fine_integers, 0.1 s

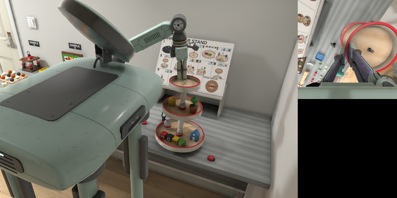R 604 -124 357, 7 -11 -99, -87 -49 0, 10. Base. Camera -427 -422 816, 79 36 -49, 42 -91 1
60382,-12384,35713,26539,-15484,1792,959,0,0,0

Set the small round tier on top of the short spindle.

60388,-12395,35811,26539,-15484,1792,2180,6,-1,0
